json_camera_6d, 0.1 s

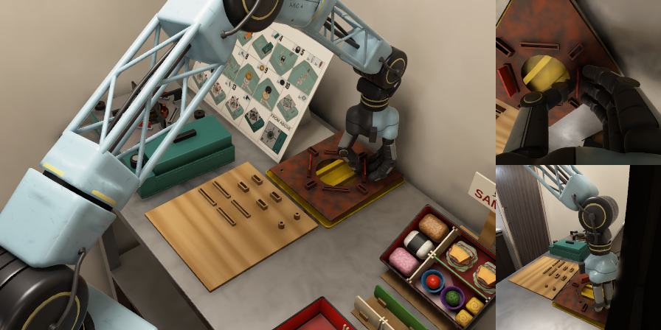R 276 -1 1355, 4 74 67, 99 6 -12, 11, tips 0 -18 176, 30 16 178, 0 16 178, -30 16 178. Camera 969, 1 -74 -68
{"arm": {"position": [0.276, -0.001, 1.355], "rotation": [0.125, -0.669, 0.733, 0.991, 0.057, -0.117], "gripper": 0.011, "thumb": [0.000, -0.018, 0.176], "index": [0.030, 0.016, 0.178], "middle": [0.000, 0.016, 0.178], "ring": [-0.030, 0.016, 0.178]}}

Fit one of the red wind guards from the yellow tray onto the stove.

{"arm": {"position": [0.276, -0.001, 1.355], "rotation": [0.125, -0.669, 0.733, 0.991, 0.057, -0.117], "gripper": 0.003, "thumb": [0.000, -0.014, 0.176], "index": [0.030, 0.011, 0.178], "middle": [0.000, 0.011, 0.178], "ring": [-0.030, 0.011, 0.178]}}
